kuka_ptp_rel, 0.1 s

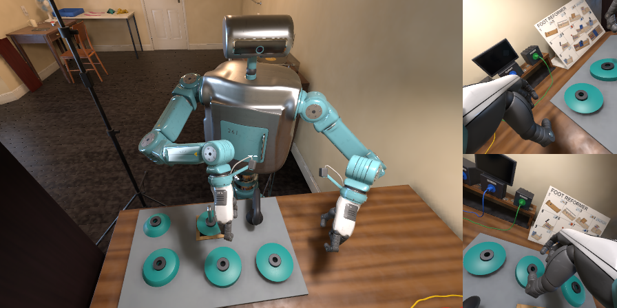R joints 78 7 -65 97 41 -90 73, 518 72 1003, -6 24 -97, 99 12 -3, 30, tips 16 16 114, 15 78 115, 6 44 74. L joints 18 53 7 129 54 -87 41, 455 329 976, 5 -24 -97, -99 -12 -2, 32, tips 16 -15 110, 15 -79 111, 6 -44 74. Torso joints 282. Base. Camera 820 150 1566, -71 -21 -67, -29 96 1

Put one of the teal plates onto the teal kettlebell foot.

R: PTP_REL {A1 -1.77, A2 -0.85, A3 -0.17, A4 -1.62, A5 -0.73, A6 3.39, A7 -0.46}
R: GRIP(27.5)
R: SET_thumb({thumb_x 0.1, thumb_y 5.0, thumb_z 0.6})
R: SET_index({index_x 0.7, index_y -3.3, index_z 4.0})
R: SET_middle({middle_x 1.0, middle_y 0.0, middle_z -1.4})
L: PTP_REL {A1 -0.68, A2 -2.03, A3 -0.83, A4 -0.42, A5 -1.73, A6 1.72, A7 1.26}
L: GRIP(26.6)
L: SET_thumb({thumb_x -0.2, thumb_y 7.5, thumb_z -4.9})
L: SET_index({index_x -2.0, index_y -10.8, index_z 3.8})
L: SET_middle({middle_x 0.0, middle_y 1.0, middle_z 3.0})
